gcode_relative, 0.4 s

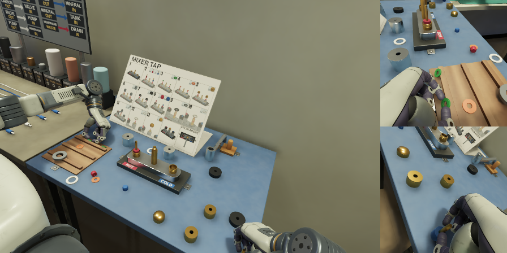R 379 -361 28, -10 10 -99, 76 65 -1, 5, tips 18 33 106, 18 62 108, 6 43 74, -10 41 66, -22 39 59. L 532 298 8, -60 4 -80, -7 99 10, 6, tips 18 -32 107, 18 -60 108, 6 -45 63, -10 -43 56, -22 -42 51. Base. Camera 38 -308 576, 79 31 -53, 43 -89 12

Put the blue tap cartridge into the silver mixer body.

T1 G91 G1 X-0.1 Y-0.1 Z-2.7 A0.0 B0.0 C0.0 S0.0
T1 M100 (index) 1.0 -4.4 0.2
T2 G91 G1 X0.0 Y0.0 Z0.0 A0.0 B0.0 C0.0 S0.0
